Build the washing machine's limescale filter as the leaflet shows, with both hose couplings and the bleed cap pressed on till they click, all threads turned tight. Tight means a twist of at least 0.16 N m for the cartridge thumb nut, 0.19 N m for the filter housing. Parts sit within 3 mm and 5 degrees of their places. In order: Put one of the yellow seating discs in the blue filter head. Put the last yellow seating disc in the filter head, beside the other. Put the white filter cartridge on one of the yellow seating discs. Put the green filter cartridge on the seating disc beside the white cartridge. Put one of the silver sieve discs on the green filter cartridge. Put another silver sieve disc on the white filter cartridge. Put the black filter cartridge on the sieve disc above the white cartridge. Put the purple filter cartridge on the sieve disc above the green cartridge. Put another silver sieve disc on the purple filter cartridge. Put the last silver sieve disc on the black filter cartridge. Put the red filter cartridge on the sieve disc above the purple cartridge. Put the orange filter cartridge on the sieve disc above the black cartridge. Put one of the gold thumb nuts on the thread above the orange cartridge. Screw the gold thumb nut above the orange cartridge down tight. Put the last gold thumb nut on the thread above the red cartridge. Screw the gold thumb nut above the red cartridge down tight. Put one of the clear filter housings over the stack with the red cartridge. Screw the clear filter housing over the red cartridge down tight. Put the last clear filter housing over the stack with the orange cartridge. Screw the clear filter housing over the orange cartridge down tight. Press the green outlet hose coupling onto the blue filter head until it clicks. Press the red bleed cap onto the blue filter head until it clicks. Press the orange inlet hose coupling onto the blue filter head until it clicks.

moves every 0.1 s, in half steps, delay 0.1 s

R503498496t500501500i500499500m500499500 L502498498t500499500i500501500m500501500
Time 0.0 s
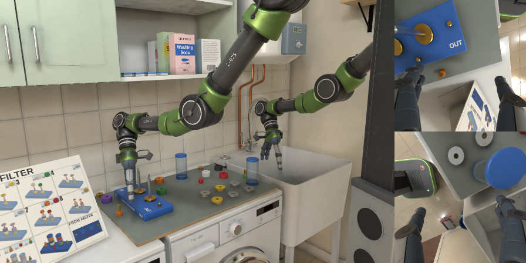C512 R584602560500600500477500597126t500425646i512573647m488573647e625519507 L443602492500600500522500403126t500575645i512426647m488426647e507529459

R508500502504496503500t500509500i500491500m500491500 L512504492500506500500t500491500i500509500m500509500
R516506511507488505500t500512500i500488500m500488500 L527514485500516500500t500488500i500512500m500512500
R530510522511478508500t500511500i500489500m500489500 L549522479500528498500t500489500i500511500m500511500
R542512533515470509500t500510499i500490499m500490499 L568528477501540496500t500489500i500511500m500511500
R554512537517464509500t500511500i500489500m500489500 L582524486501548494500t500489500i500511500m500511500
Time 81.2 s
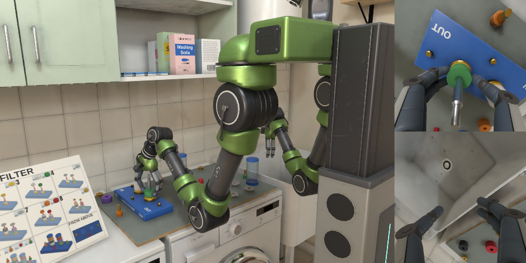C512 R593605613502597524493524403062t500460646i512539647m488539647e612611520 L454614522503600499411503545041t500529645i512471647m488471647e510608457

L563438512t500513501i500488500m500488500
L600452522500504500500t500510501
L631480530500504502500
L644504532502504502500t500502500
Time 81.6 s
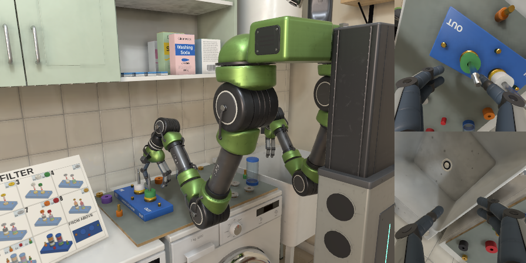C512 R593605613502597524493524403062t500460646i512539647m488539647e612611520 L465607524502600499412503547062t500540646i512461647m488461647e513607460

L650518534502504500500i500499500
L652524534502504500500t500501500
L653528532500504500500
L653530532500506500500
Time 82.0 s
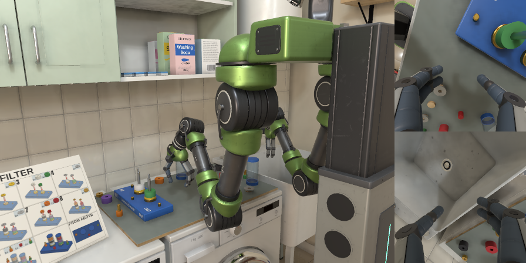C512 R593605613502597524493524403062t500460646i512539647m488539647e612611520 L488611529501600499412501548063t500541646i512460647m488460647e523610458

L651528532
L650528534502506500500
L650528534
L650528534502504500500
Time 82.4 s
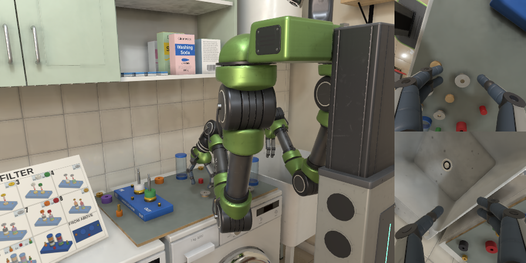C512 R593605613502597524493524403062t500460646i512539647m488539647e612611520 L511615534500600500414500551063t500541646i512460647m488460647e531611456

L647528531500504500500
L637526529500504500500
L612522522
L582516516
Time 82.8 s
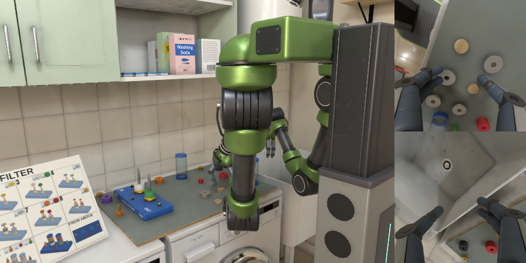C512 R594605613502597524493524403062t500460646i512539647m488539647e612611520 L533619539500600500415500552063t500541646i512460647m488460647e538610458

L549510508
hold
hold
hold
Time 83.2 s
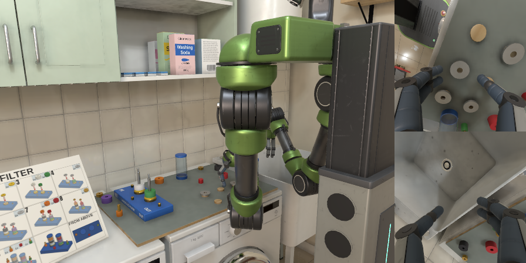C512 R593605613502597524493524403062t500460646i512539647m488539647e612611520 L539621540500600500415500552063t500541646i512460647m488460647e540610459

hold
L500498498502502500500
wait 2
L500500498500500500500
hold
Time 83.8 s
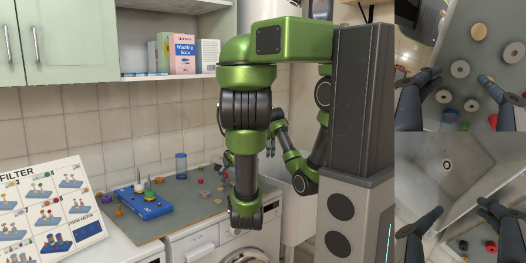C512 R593605613501597524493524403062t500460646i512539647m488539647e612611520 L539621540500600500415500553063t500541646i512460647m488460647e540610458

hold
hold
L498518498t500496500i500504500m500504500
L498536498t500495500i500505500m500505500
L499546496t500495500i500505500
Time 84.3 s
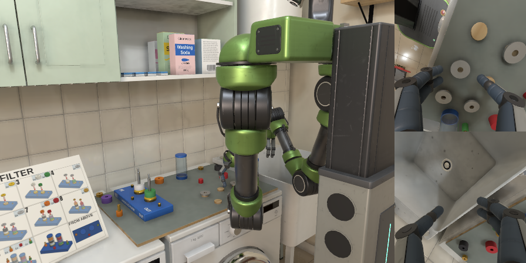C512 R594605613501597524493524403062t500460646i512539647m488539647e612611520 L539623540500600500415500553059t500538646i512462647m488463647e540610458

L499542496t500495500i500505500m500505500
L499530496t500495500i500505500m500505500
L498518498t500495500i500505500m500505500
Lt500495500i500505500m500506500
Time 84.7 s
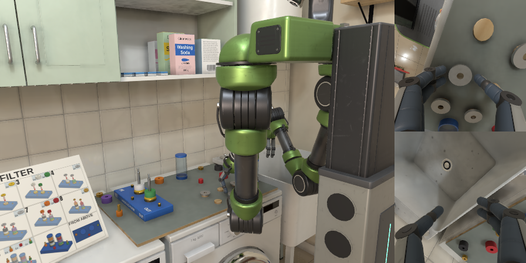C512 R593605613501597524493524403062t500460646i512539647m488539647e612611520 L539629540500600500415500553046t500532646i512468647m488468647e539611455

Lt500495500i500505500m500506500
Lt500494500i500505500m500506500
Lt500494500i500506500m500506500
Lt500499500i500506500m500501500
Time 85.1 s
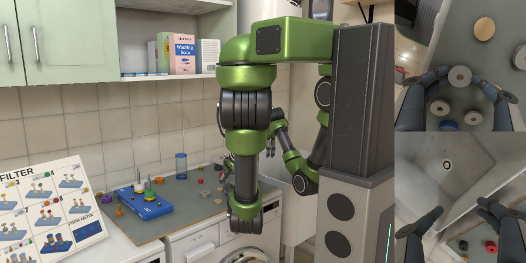C512 R593605613501597524493524403062t500460646i512539647m488539647e612611520 L539629540500600500415500553038t500528646i512473647m488473647e539611455

Lt500495499i500504499m500505499
L500494498t500486495i500509497m500511496
L496488497t500478492i500515495m500516495
L481472492t500477491i500516494m500517494
L460456488i500517495m500518495
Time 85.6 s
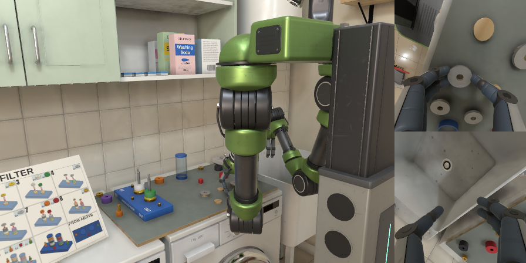C512 R593605613501597524493524403062t500460646i512539647m488539647e612611520 L538628540500600500415500553035t500526645i512473647m488474647e539611455

L429444480500498500500t500479493i500518495
L401440474t500480493
L384438469500496500500
L374438467500496500500
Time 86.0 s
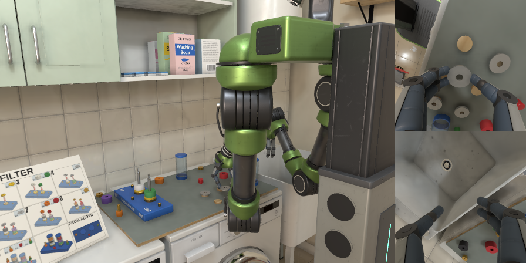C512 R593605613501597524493524403062t500460646i512539647m488539647e612611520 L523618537500600500414500552034t500525645i512473647m488474647e535611456

L370438464500496500500
L370440466500496500500
L368440466500496502500
L368440464500496502500
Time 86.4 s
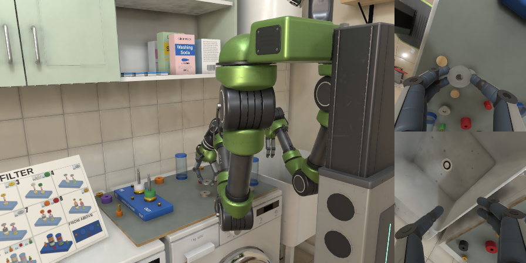C512 R593605613501597524493524403062t500460646i512539647m488539647e612611520 L506610533501600500414501550034t500525645i512473647m488474647e529610459

L368438464500496502500
L368438464500496502500
L370438466500496500500
L370438466500496500500
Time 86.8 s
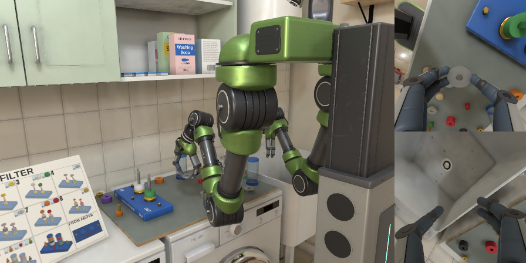C512 R593605613501597524493524403062t500460646i512539647m488539647e612611520 L486601529500600500413500548034t500525645i512473647m488474647e520607463

L370440466500496500500
L368442464500496502500
L372456465500496502500
L382472467
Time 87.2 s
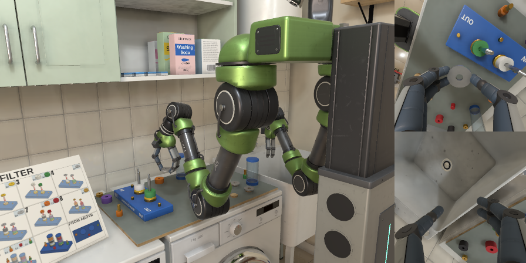C512 R593605613501597524493524403062t500460646i512539647m488539647e612611520 L466592524501600500412501547034t500525645i512473647m488474647e509602468

L409496474
L440512482502498502500
L469518490
hold
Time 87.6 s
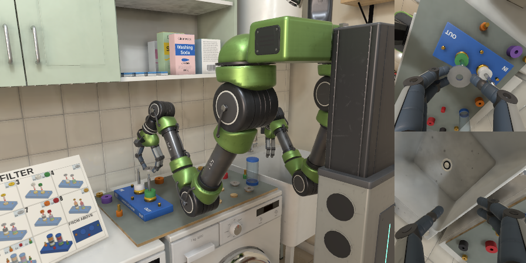C512 R593605613502597524493524403062t500460646i512539647m488539647e612611520 L454593521500600500411500546034t500525645i512473647m488474647e503601467

hold
hold
hold
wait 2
L500506498499500496500
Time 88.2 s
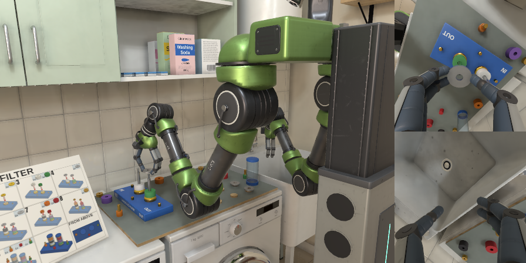C512 R593605613502597524493524403062t500460646i512539647m488539647e612611520 L454594521500600500411500546034t500525645i512473647m488474647e504602466

L500514500497500493500
L500526500
L500536500
L500552498
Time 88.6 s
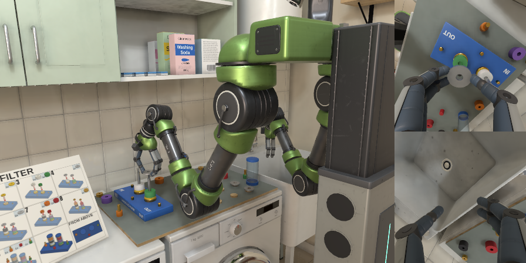C512 R593605613502597524493524403062t500460646i512539647m488539647e612611520 L454597522502600499411503546034t500525645i512473647m488474647e504602465

L500564498
L501578496
L500582498500500500500
L500570498
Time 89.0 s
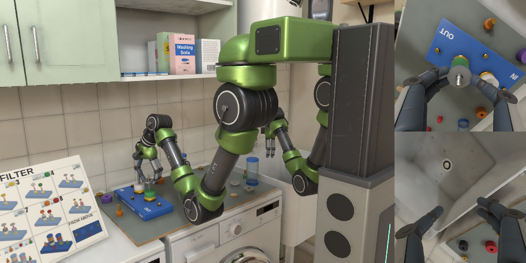C512 R593605613502597524493524403062t500460646i512539647m488539647e612611520 L453608521503600499411503545034t500525645i512473647m488474647e507606460

L500548498
L500524498t500481494i500519494m500518494
hold
hold
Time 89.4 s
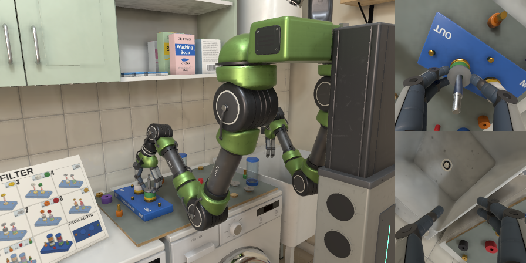C512 R593605613502597524493524403062t500460646i512539647m488539647e612611520 L453614521503600498411503546034t500525645i512473646m488474646e509607457

hold
R477504502498500500500 Lt500485495i500514496m500514496
R452510507496500501500 L500496498t500495499i500505499m500505499
R415518516492498500500 L500494498t500501500i500499500m500499500
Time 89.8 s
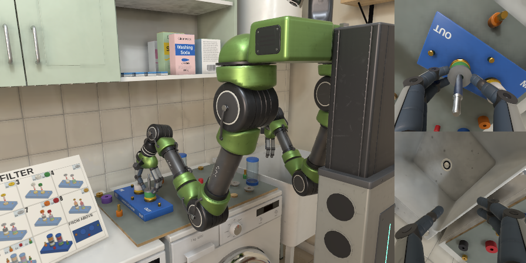C512 R590606614501597523493523403062t500460646i512539647m488539647e611611521 L453614521503600498411503546036t500527645i512473646m488474647e509607457

R388526523488498500500 L502486498t500502500i500498500m500498500
R369530525486498499500 L513468505t500503500i500496500m500497500
R358532527485498501500 L530450512t500503500i500496500m500496500
R354532526485498501500 L562454525t500512500i500488500m500488500
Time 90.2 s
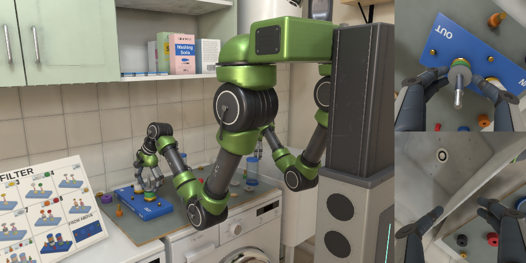C512 R573610617502599516494516401062t500460646i512539647m488539647e603607528 L455610522503600499411503546042t500530645i512470647m488471647e509606459

R354534526485498501500 L595472537i500490500
R352534526484498501500 L619500548500500502500
R354534526485498501500 L630522554502500502500
R358532525485496501500 L634534555
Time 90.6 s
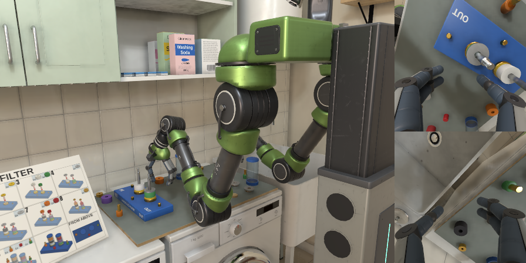C512 R551615622501600508495508400062t500460646i512539647m488539647e592600536 L470608529502600499411502545062t500540645i512460647m488461647e515607462

R367530523487496502500 L634542555
R392524520489498502500 L634542555502500500500
R420516513491498502500 L632544553
R454508507 L628542552502500502500
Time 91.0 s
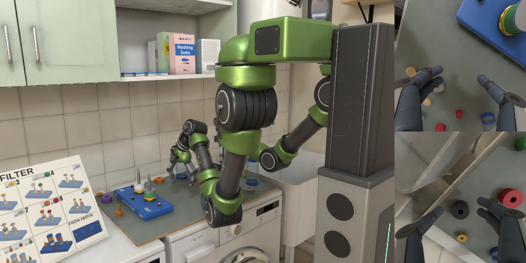C512 R531620626501600501496501400062t500460646i512539647m488539647e582591542 L493615538501600499411501545063t500541645i512460647m488461647e524609461

R477502502 L619538548
L596530539
L572522528
L542512516
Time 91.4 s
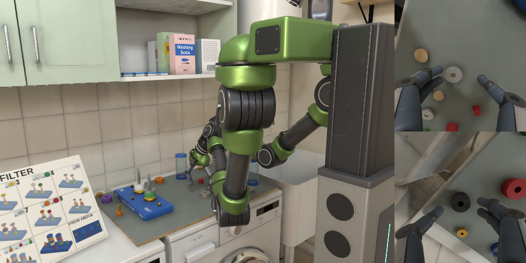C512 R530620626500600500497500400062t500460646i512539647m488539647e580589543 L507620543500600499411500545063t500541645i512460647m488460647e530609462

L521506506
hold
R500498498
hold
hold
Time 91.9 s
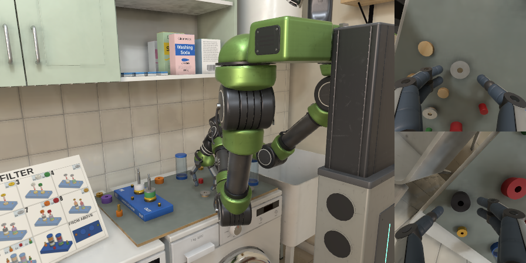C512 R530621626500600500497500400062t500460646i512539647m488539647e580589543 L509621544500600500411500545063t500541645i512460647m488460647e531609462

hold
hold
hold
R500498500
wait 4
L500518498t500495500i500505500m500505500
L500536498
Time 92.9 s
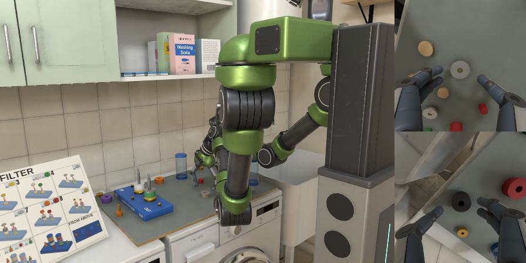C512 R529621627500600500497500400062t500460646i512539647m488539647e580589544 L509621544500600500411500545063t500540645i512460647m488461647e531609462

L500544498i500505500m500505500
L500542500t500495500i500505500m500505500
L500530498t500495500i500505500m500505500
L500518498i500505500m500505500
